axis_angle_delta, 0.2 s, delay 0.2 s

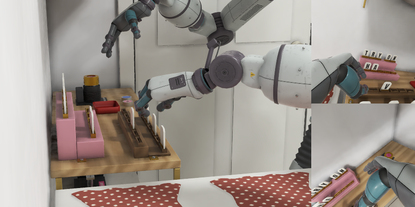R 676 -154 262, 20 73 -65, 70 -57 -43, 119, tips 21 -14 152, 30 130 154, 6 130 155. L 622 260 142, 21 -71 -67, -97 -21 -9, 21, tips 21 -37 153, 30 -78 154, 5 -79 154. Base. Camera 791 1537 482, -13 -96 -25, -99 14 -1

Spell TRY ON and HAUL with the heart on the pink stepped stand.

right position: 0.0 0.0 -0.1; rotation: -0.81 0.43 -0.41 0.1; thumb: 0.0 0.0 0.0; index: 0.0 0.0 0.0
left position: -3.1 1.7 -2.8; rotation: -0.47 0.61 -0.64 0.5; gripper: 2.1; thumb: 0.0 0.0 0.0; index: 0.0 -0.1 0.0; middle: 0.0 0.0 0.0
